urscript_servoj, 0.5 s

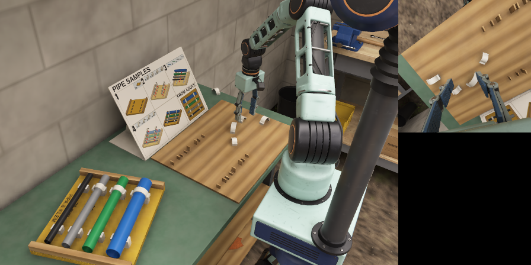R joints 65 45 19 95 -20 43 -13, 364 -410 103, 0 0 -100, 38 92 0, 65. Torso joints 431. Base. Camera -70 749 943, 38 -69 -61, -87 -50 2
servoj([1.1326, 0.7865, 0.3399, 1.6653, -0.3546, 0.7500, -0.2291])
rq_move(135)
set_torso([0.431])
set_base([0.000, 0.000, 0.0000])

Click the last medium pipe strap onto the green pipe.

servoj([1.2921, 0.9526, 0.3871, 1.4077, -0.4225, 0.8637, -0.5483])
set_torso([0.432])
